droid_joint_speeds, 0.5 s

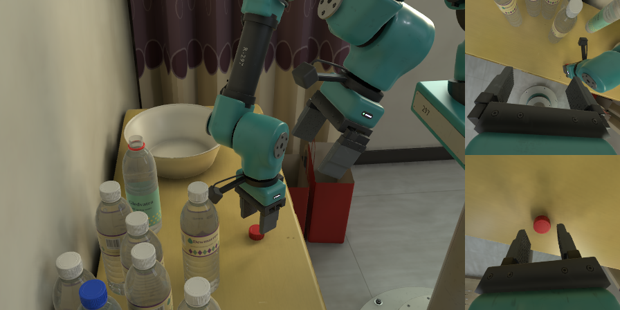R joints -11 69 91 137 -30 21, 568 16 47, 1 0 -100, 50 -87 1, 49. L joints -11 28 123 93 -27 93, 512 166 307, 48 8 -87, 13 -99 -2, 94. Camera 713 745 699, -10 -82 -56, -99 12 0

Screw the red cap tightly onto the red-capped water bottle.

[0.03, 0.11, -0.07, -0.06, 0.03, 0.03, 0.50, 0.00, 0.00, 0.00, 0.00, 0.00, 0.00, 0.00]
